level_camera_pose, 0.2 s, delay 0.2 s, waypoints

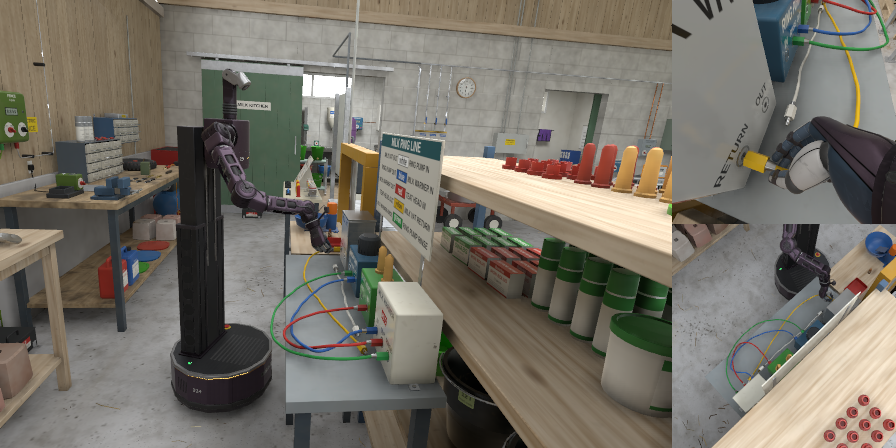R 4 525 1637, 54 73 42, 6 47 -88, 7, tips 12 25 105, 20 46 105, 6 44 106, -9 34 56, -18 33 50. Base. Camera 1431, 1 24 97, 100 -6 0
R501631659554573542506547412007t500500500i500500500m500500500r500500500l500500500 B500500500

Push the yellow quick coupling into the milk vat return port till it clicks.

R501631659553573542505547412000t507542476i496481490m498481486r500500499l500500498
